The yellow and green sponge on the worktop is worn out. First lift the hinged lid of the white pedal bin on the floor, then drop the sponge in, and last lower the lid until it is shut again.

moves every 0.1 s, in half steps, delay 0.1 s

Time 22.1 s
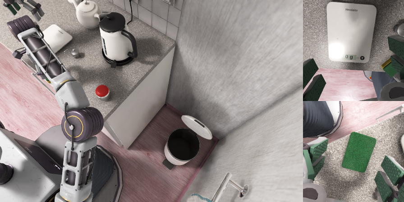C565 R383685374487599497478501598092e447651295 L361659427500600500596500471112e298646363

hold
hold
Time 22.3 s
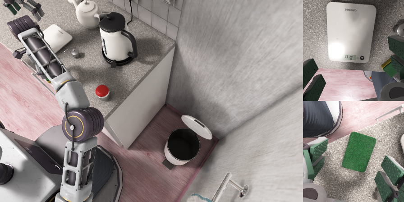C565 R383685374487599497478500598092e447651295 L362659427500600500596500471112e298646363

R500498496
hold
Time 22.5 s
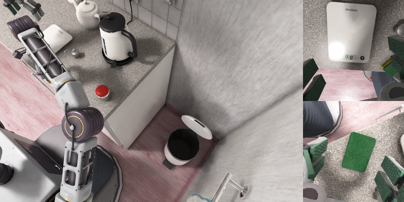C565 R382685374487599497478500598092e447651295 L361659427500600500596500471112e298646363

R500496496
R500496496
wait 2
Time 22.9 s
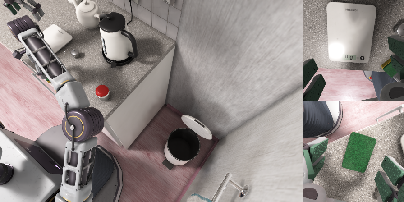C565 R382685373487599497478500598092e447651295 L361659427500600500596500471112e298646363

R504512505
R508528514502502499500
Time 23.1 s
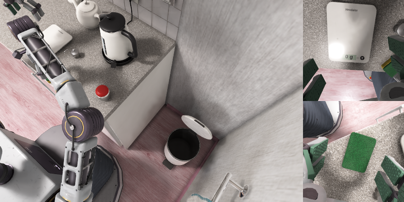C565 R382685373487599497478500598092e447651295 L361659427500600500596500471112e298646363

R508548516
R504560511
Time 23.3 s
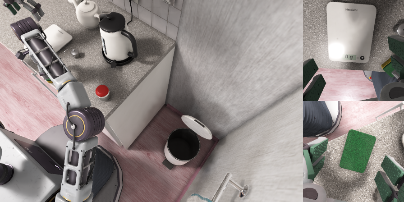C565 R383689376488599498479500598092e447653296 L361659427500600500596500471112e298646363

R500564504e509524512
R496558500e506518509
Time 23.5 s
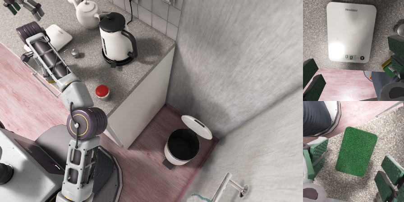C565 R384696377487599497479500598092e449655297 L362659427500600500596500471112e298646363

R494546496
R496536495501500497500
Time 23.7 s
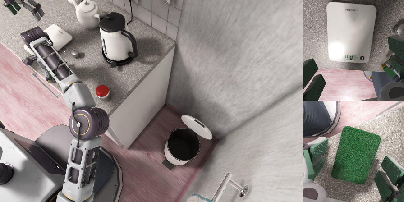C565 R383702377488599497479500598092e450657298 L362659427500600500596500471112e298646363

R499518496
R499506496500500500500
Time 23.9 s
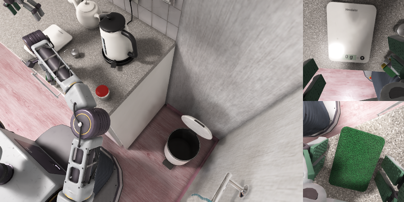C565 R383706377489599498479500598092e451658298 L361659427500600500596499471112e298646363

hold
R501496497
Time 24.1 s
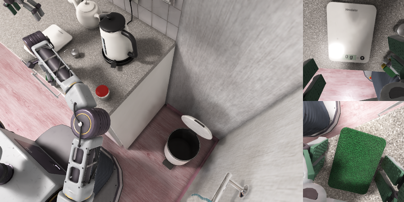C565 R382706377488599498479500598092e451659298 L361659427500600500596499471112e298646363

hold
hold
R501496497500500500462
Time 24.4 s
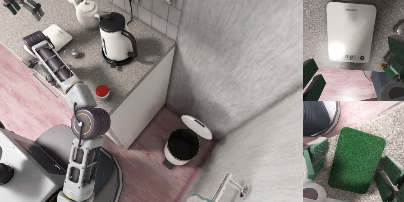C565 R383706377488599498479500598092e451659298 L361659427500600500596500471112e298646363

hold
hold
